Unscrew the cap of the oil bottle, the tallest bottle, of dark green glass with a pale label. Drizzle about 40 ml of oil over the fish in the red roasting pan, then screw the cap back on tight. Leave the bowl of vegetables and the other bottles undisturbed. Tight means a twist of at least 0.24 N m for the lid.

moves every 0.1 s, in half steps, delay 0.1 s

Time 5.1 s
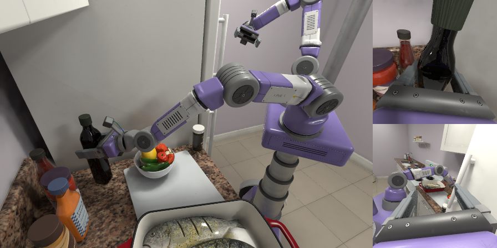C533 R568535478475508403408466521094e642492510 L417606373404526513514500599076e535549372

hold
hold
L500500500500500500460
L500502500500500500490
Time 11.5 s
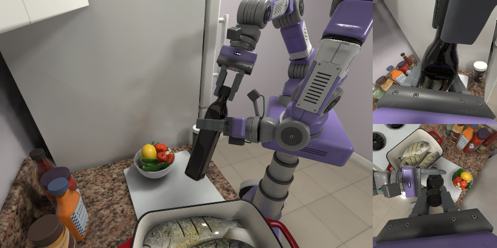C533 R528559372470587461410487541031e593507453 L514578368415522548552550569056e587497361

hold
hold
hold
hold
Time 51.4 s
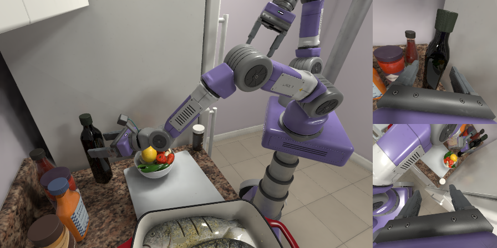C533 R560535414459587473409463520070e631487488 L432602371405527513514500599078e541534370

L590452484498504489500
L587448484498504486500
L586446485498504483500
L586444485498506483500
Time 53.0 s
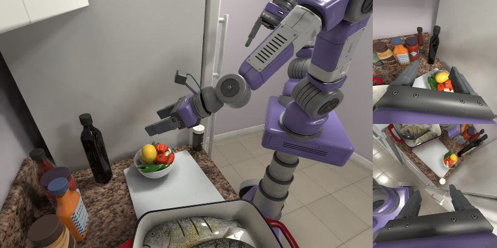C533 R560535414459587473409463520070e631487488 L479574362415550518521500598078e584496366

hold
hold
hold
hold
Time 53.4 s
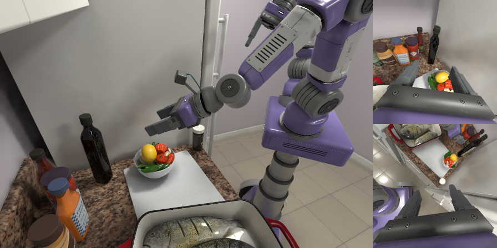C533 R560535414459587473409463520070e631487488 L479574362415550518521500598078e583496366

hold
hold
hold
hold
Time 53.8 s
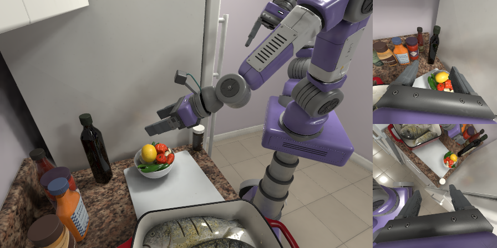C533 R560535414459587473409463520070e631487488 L479574362415550518521500598078e583496366

hold
hold
hold
hold
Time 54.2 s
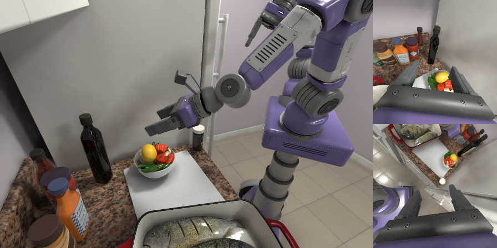C533 R560535414459587473409463520070e631487488 L479574362415550518521500598078e583496366

hold
hold
hold
hold
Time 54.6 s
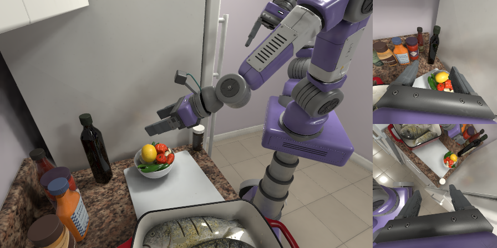C533 R560535414459587473409463520070e631487488 L479574362415550518521500598078e583496366

done
